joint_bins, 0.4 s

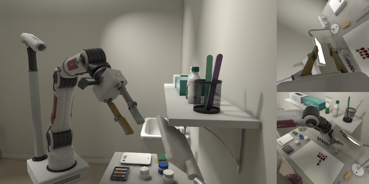R joints 93 20 62 7 50 -112, 11 -705 559, 5 -74 -67, -27 63 -73, 40. Camera -327 -1155 736, 62 77 -15, 78 -62 0

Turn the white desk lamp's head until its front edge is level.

127 153 90 136 129 120 71
